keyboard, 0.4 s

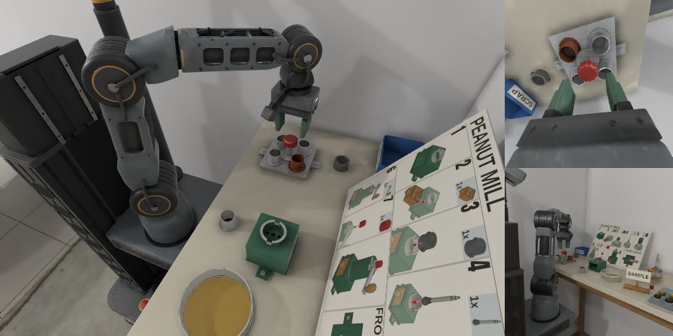R 81 407 533, -1 100 1, -89 -1 45, 52. Base. Camera 513, -3 72 70, 100 4 0

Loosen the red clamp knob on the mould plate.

> a2 f8 s4 e1
